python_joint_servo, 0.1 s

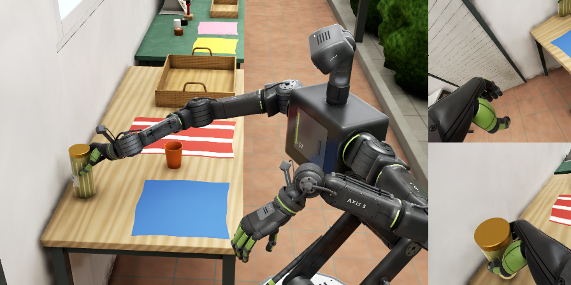R joints 74 30 -73 57 15 -77 145, 737 -377 113, 76 -7 -65, -9 -100 0, 62, tips 15 9 125, 21 85 125, 4 87 125, -13 85 121, -27 81 110. L joints 111 78 -91 117 86 -72 29, 450 317 227, 0 -1 -100, -98 22 -1, 50, tips 15 -14 124, 21 -79 126, 4 -80 125, -12 -80 122, -27 -82 109. Torso joints 354. Base. Camera 915 1115 1061, -35 -79 -51, -92 40 1
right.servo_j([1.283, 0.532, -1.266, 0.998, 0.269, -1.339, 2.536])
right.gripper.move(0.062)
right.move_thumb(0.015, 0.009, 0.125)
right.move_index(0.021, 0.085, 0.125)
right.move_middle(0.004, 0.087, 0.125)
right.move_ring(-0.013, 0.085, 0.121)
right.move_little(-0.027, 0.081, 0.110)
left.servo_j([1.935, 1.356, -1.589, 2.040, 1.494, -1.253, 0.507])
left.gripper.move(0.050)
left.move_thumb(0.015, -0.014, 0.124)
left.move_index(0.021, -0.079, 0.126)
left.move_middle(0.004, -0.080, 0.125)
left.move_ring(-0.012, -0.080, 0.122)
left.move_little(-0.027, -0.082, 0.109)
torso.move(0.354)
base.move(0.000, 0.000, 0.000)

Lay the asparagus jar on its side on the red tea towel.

right.servo_j([1.325, 0.547, -1.239, 1.039, 0.281, -1.387, 2.491])
right.gripper.move(0.045)
right.move_thumb(0.018, 0.049, 0.115)
right.move_index(0.020, 0.063, 0.122)
right.move_middle(0.004, 0.074, 0.123)
right.move_ring(-0.012, 0.079, 0.122)
left.servo_j([1.936, 1.360, -1.588, 2.044, 1.494, -1.253, 0.506])
